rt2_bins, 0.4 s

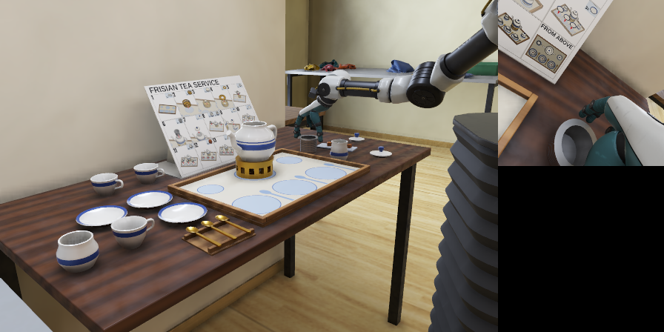R 490 -670 57, 0 0 -100, 81 -58 0, 90, tips 15 -6 124, 23 100 125, 7 99 125, -10 40 66, -21 40 59. Base. Camera 383 780 396, 21 -93 -30, -98 -21 -2

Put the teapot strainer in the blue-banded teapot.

0 128 128 128 128 128 128 49 128 134 128 128 123 128 128 122 128 128 128 128 128 128 128 128 128 128
